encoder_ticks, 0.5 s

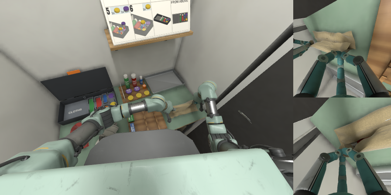R joints 16 23 3 96 53 -123 -6, 482 -428 869, 21 -22 -95, 71 70 0, 0, tips 0 -4 148, 7 2 149, -8 6 149. L joints 46 -1 -82 83 54 -68 46, 434 -213 873, 23 -52 -82, -49 66 -56, 0, tips 0 3 148, 7 -5 147, -5 -8 147. Torso joints 508. Base. Head -5 55. Camera 98 -9 1532, 57 -5 -82, -9 -100 0
2225,2309,2082,3140,2646,651,1980,0,0,-4,148,7,2,149,-8,6,149,2572,2040,1116,2997,2666,1275,2570,0,0,3,148,7,-5,147,-5,-8,147,508,0,0,2048,1991,2673

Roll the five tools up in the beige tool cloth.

2196,2317,2096,3165,2654,654,1979,34,0,19,132,-24,-14,123,24,-14,122,2551,2040,1109,3020,2639,1260,2597,29,0,-21,132,-20,11,125,21,12,124,508,0,0,2048,1991,2673
